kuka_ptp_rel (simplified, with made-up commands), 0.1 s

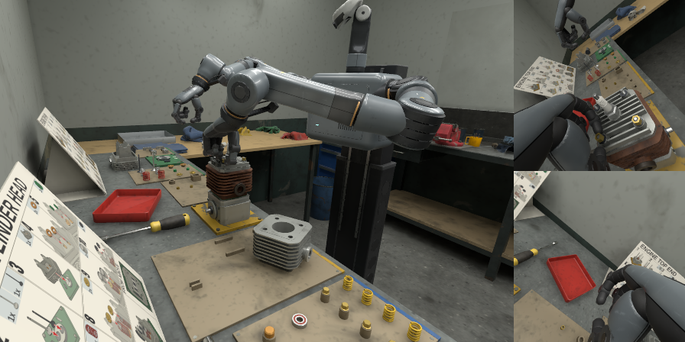R joints 58 109 -55 133 75 -57 58, 529 -326 237, 0 0 -100, 100 -10 0, 9, tips 17 28 107, 26 64 109, 6 43 74, -13 40 67. L joints 69 42 -53 94 94 -70 -25, 584 -16 175, 1 1 -100, -9 100 1, 7, tips 17 -30 108, 25 -63 109, 6 -44 75, -13 -40 66. Torso joints 671. Base. Camera 977 584 379, -62 -73 -29, -77 64 4

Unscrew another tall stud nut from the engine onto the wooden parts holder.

R: PTP_REL {A1 0.07, A2 0.07, A3 0.07, A4 0.22, A5 -0.03, A6 -0.13, A7 0.17}
L: PTP_REL {A1 -0.03, A2 -0.23, A3 0.41, A4 -0.46, A5 0.92, A6 -0.84, A7 -2.48}
L: GRIP(7.0)
